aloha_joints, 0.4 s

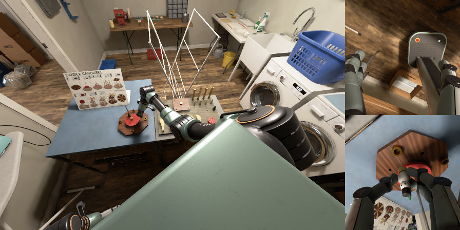R joints 33 -1 59 15 -78 -125, 642 -164 905, 23 27 -93, -58 81 10, 13, tips 0 -15 145, 12 15 147, -12 15 147. L joints -36 5 138 2 -102 92, 226 257 924, 0 4 -100, -3 -100 -4, 126, tips 0 75 145, 12 -74 147, -12 -74 147. Torso joints 846. Base. Camera 110 -44 1597, 45 -35 -82, -61 -79 0
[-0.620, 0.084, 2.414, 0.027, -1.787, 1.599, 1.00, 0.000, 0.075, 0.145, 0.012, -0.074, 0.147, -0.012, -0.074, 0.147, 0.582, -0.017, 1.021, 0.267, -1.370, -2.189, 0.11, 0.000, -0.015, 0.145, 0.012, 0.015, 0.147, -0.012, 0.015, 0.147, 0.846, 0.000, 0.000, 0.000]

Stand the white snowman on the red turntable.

[-0.621, 0.083, 2.414, 0.026, -1.787, 1.598, 1.00, 0.000, 0.075, 0.145, 0.012, -0.074, 0.147, -0.012, -0.074, 0.147, 0.670, -0.098, 0.816, 0.169, -1.222, -2.157, 0.00, 0.000, -0.009, 0.143, 0.012, 0.011, 0.145, -0.012, 0.010, 0.145, 0.846, 0.000, 0.000, 0.000]
